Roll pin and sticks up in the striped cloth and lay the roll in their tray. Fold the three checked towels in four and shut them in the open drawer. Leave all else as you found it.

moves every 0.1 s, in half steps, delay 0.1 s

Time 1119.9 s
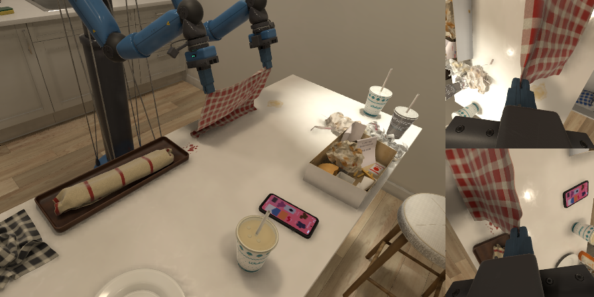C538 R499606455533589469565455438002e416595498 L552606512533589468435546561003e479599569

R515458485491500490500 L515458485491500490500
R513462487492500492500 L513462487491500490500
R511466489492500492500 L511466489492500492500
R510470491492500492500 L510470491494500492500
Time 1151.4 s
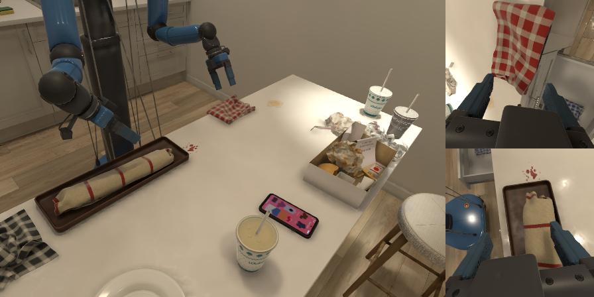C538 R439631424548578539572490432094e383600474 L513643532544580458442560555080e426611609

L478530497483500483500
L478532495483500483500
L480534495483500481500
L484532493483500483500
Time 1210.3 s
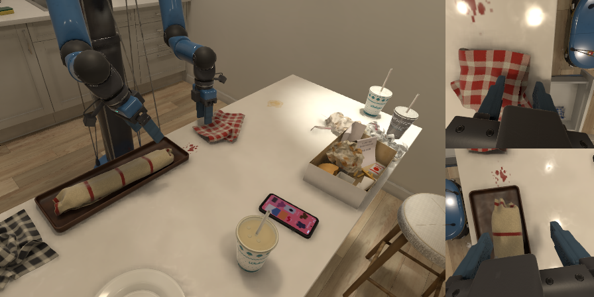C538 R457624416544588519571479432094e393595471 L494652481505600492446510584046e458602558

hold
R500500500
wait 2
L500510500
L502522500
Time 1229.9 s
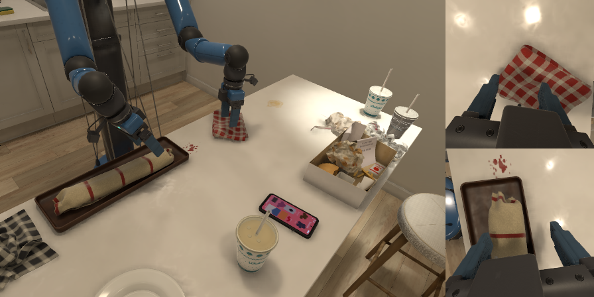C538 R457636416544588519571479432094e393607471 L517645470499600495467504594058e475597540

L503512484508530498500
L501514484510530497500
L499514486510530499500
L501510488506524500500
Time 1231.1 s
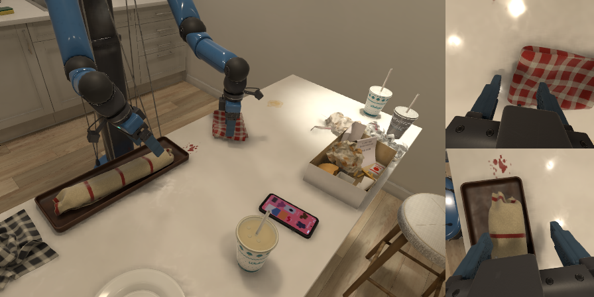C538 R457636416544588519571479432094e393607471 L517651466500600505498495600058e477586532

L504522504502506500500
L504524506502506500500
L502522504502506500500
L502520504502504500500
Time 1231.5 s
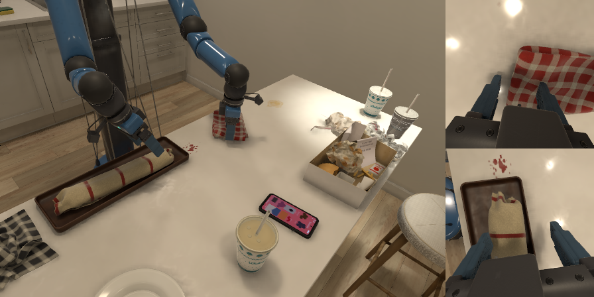C538 R457636416544588519571479432094e393607471 L518656467500600507503493600058e478584531

L502514504502502500500
hold
hold
hold
hold
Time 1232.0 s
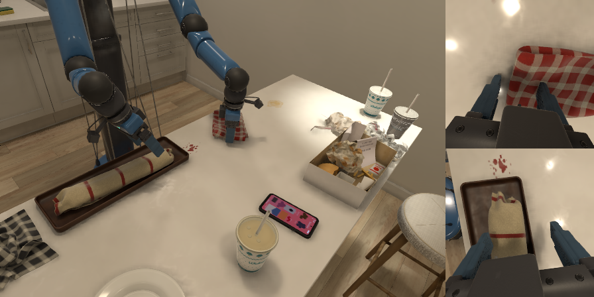C538 R457636416544588519571479432094e393607471 L518658467500600508504492600058e479583530

L500502500
L500504500
L500506500
L500508502
L498508502
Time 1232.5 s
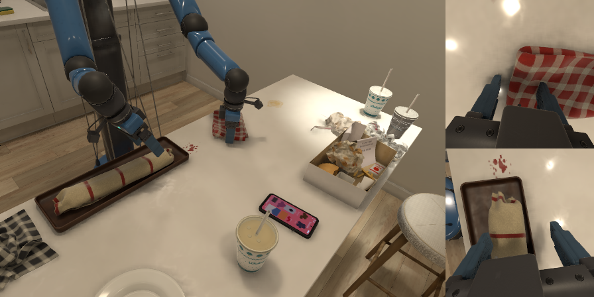C538 R457636415544588519571479432094e393607471 L518659467500600508504492600058e479582530

L500508502
L500510502502502500494
hold
L498510502502500500500
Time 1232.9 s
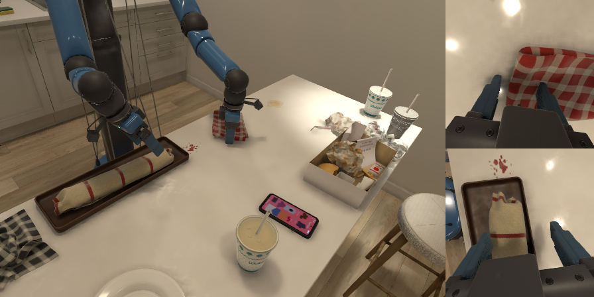C538 R457636416544588519571479432094e393607471 L519659467501600507504493600058e479581529

L498510504
L498510506502500500493
L499510510
L499508514504500500493
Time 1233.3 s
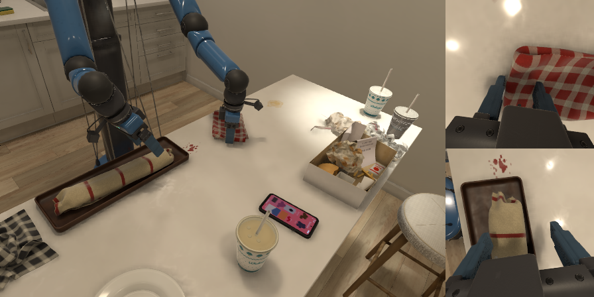C538 R457636415544588519571479432094e393607471 L519659466501600506504494600046e479583530

L499508516
L499508516502500500490
L499510516502500500490
L501510512502500500495
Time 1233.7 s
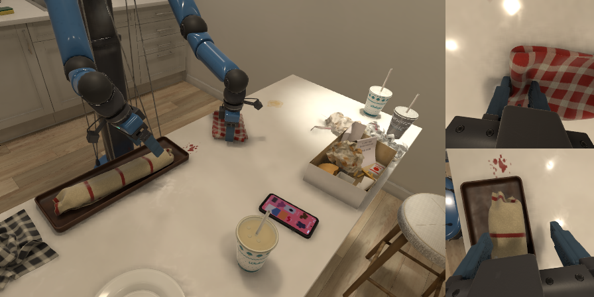C538 R457636416544588519571479432094e393607471 L518659468501600507504493600029e478586532

L501510510
L501510510502500500490
L501510510
L498510508500500502490
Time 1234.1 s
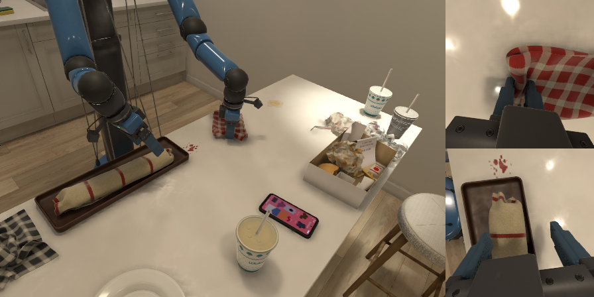C538 R457636416544588519571479432094e393607471 L519659470501600508504492600019e478587533

L499510510500500502490
L501510510500500500497
L501510510
L499510510
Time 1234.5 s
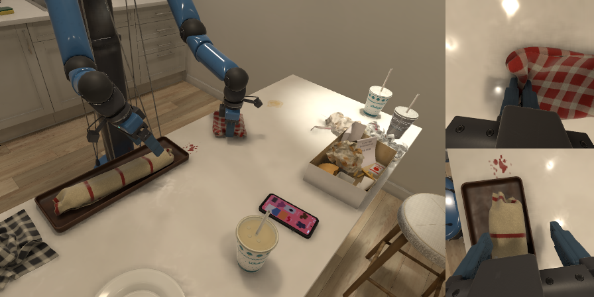C538 R457636416544588519571479432094e393607471 L519659471501600508504492600009e477589535

L499510510
L499510512
L499510512
hold
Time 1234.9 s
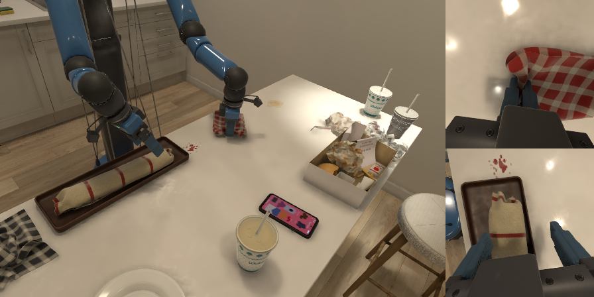C538 R457636416544588519571479432094e393607471 L519659473501600507504493600009e477591536

L500510506
hold
hold
R502496500 L498502506498500502500
R502490500498500498500 L498496506494498502500
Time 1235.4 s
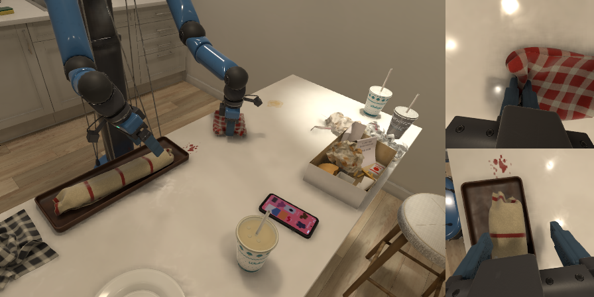C538 R457636416544588519571479432094e393607471 L519659473501600507504493600008e477592537

R500482500496502496500 L500482508490498501500
R498478500494502496500 L501470510488498501500
R498476500494502494500 L501464512488498501495
R498478500494502494500 L499460514486498499500
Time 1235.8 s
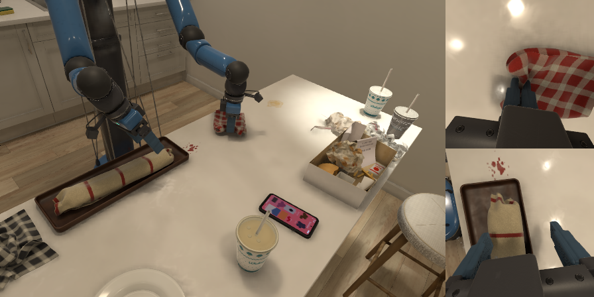C538 R457632415546587515570475433094e393608472 L519655475500600500503500600006e475599543

R500478498494502496500 L499458518484496499500
R500478498494502496500 L501458522482492501500
R500476500494502494500 L503456524480492501500
R500476500496504494500 L502454528480492501500
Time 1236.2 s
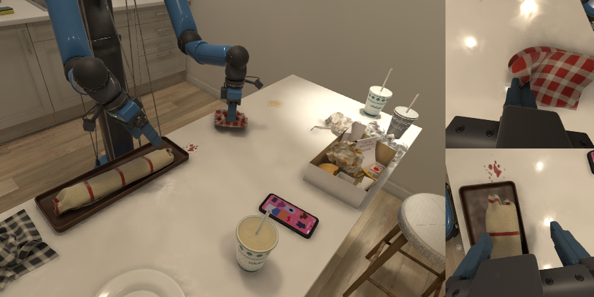C538 R457628415549587511568470433094e392609472 L519646478501599488499512599004e473604549

R500478500496504496500 L502452532480490501500
R498478500494502496500 L502452530480490499500
R498478500494502496500 L502454528480488497500
R500478498494502496500 L501456526480484497500
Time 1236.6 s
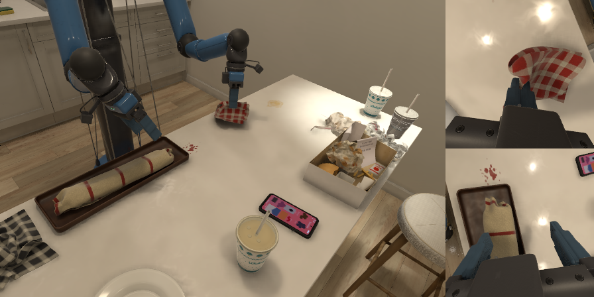C538 R457623415552585506565465432094e391610473 L519636485503596473493527596004e471610558

R500478498494502494500 L501458526482482497500
R500476498494502494500 L501458524482482497500
R498476500496502496500 L501458524480482497500
R498476500496502496500 L501460524482484497500
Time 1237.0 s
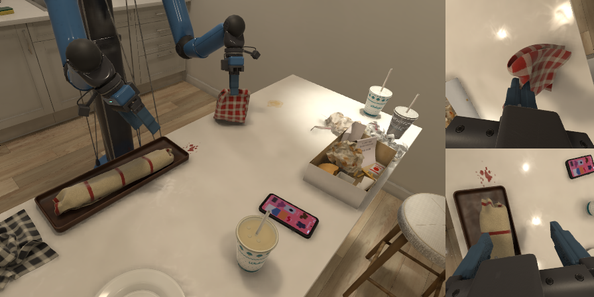C538 R456617414556583501562459433094e391610474 L520625491511590458480543588004e468615566

R500482498496502496500 L501468522486486497500
R500488498496502496500 L501478514488490499500
R500494500 L498490506
L500496502498498500500
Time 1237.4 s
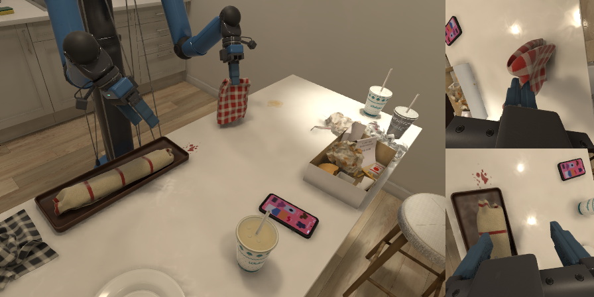C538 R456614414558582497560456433094e390610474 L520619495516585450473552581004e466617570

hold
hold
hold
hold
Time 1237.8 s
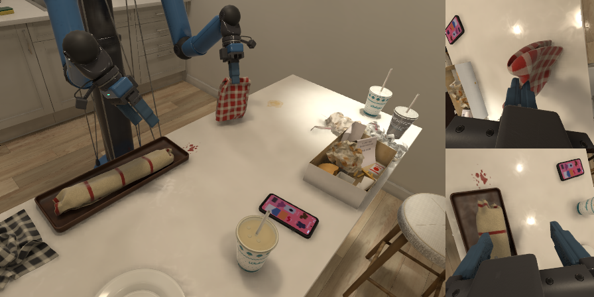C538 R456614414558582498560456433094e391610474 L520619495516585450473552581004e466617570

hold
hold
hold
hold
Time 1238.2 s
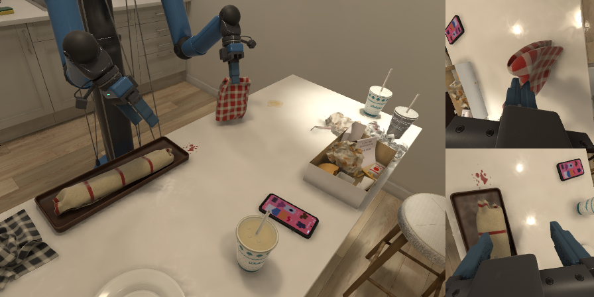C538 R456614414558582498560456434094e391610474 L520619495516585450473552581004e466617570

hold
hold
hold
hold
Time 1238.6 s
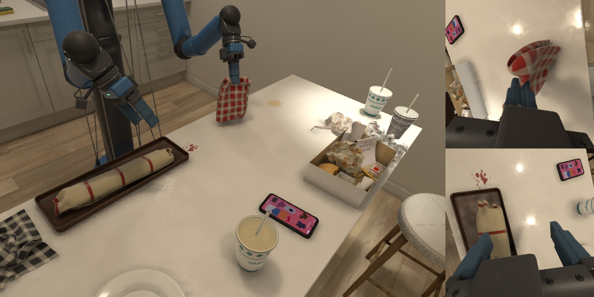C538 R456614414558582498560456434094e391610474 L520619495516585450473552581004e466617570

hold
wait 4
R498496500 L501494514498496498500
R498492500500502500500 L504488528496490498500
R496488500500504498500 L507482546496484498500
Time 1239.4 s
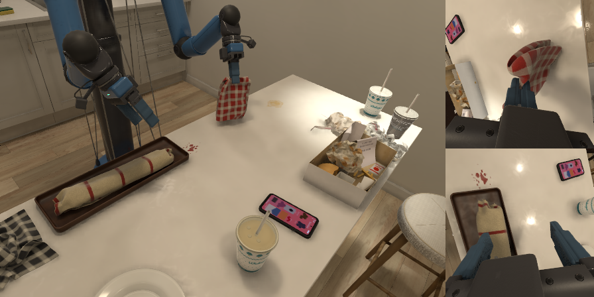C538 R456613414558582497560456433094e391610474 L520618497518585450471553580004e465618572

R494488500500504496500 L509478558496482498500
R494488500500504496500 L509480562494480498500
R494486500500504496500 L511486561494480496500
R494486500500504496500 L513494563498480496500
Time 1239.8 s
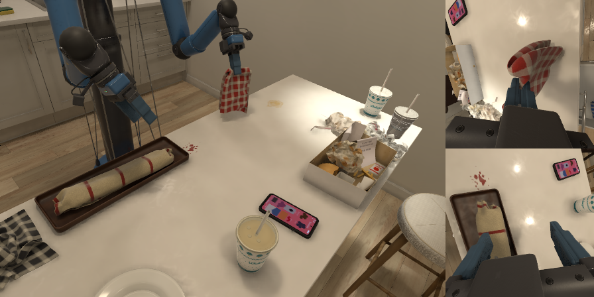C538 R455611414560580495557454432094e390610474 L522614509527582450461557573004e462621578

R494486500502504496500 L515498563502480496500
R494486500502504496500 L516500565504482496500
R494486498500504496500 L516502567506482496500
R494488500500504496500 L516502569506480496500
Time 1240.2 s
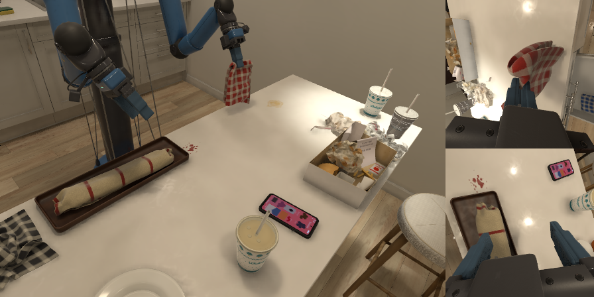C538 R454608414562578494553453430094e389611474 L525613524536582455454558567004e458623584

R496488500500504496500 L516504567506480496500
R496486500500504496500 L516504567506482496500
R494486500500504496500 L518504567506482494500
R494486500500504496500 L518504565506480494500
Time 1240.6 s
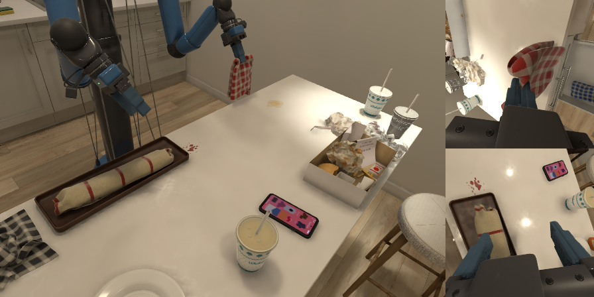C538 R453605414564576492549451428094e388611474 L529614539545582464446557562004e454624589

R494486498502504496500 L516504565506480496500
R494486498502506496500 L515506563508484498500
R494488500 L515508561508488500500
R494488500500504498500 L515514561508492504500
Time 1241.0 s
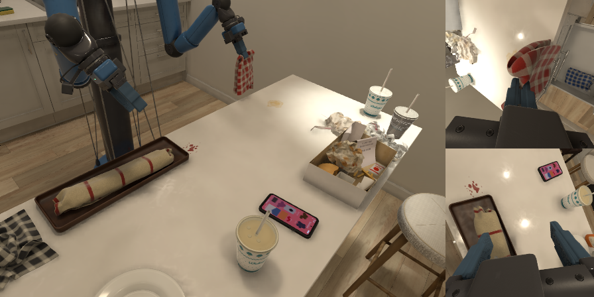C538 R451602414566575490545450426094e387611474 L533616553551582474440555558004e452625592

R494486500500504496500 L515524563510496507500
R496486500500504496500 L515532563512498507500
R496486500500504496500 L513536561512498507500
R494486500500504496500 L513542559510498507500
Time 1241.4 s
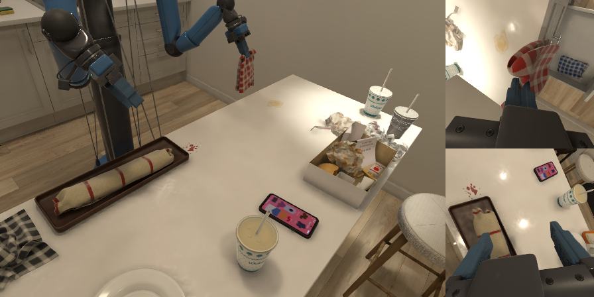C538 R450599414567573488542449425094e387611474 L536620565548586481437549560004e452625593

R492486500500504496500 L513546555510498507500
R494486498500504496500 L511546547512498507500
R494488498502504496500 L506548542512498507500
R494486498502504496500 L504550534507500510500
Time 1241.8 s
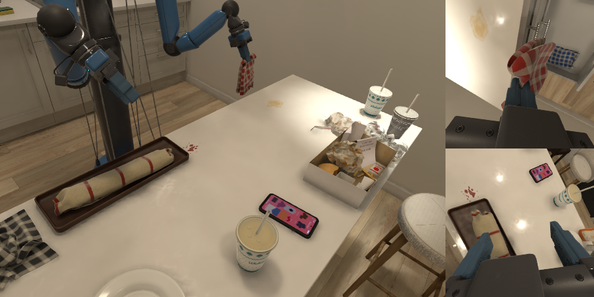C538 R449596414569571486538448423094e386611473 L539632578542590490433539563004e449625595

R494486500500504496500 L501552526503502512500
R496486500500504496500 L501556520501502514500
R496488500500506496500 L501560520501502516500
R494486500 L499564518499504516500
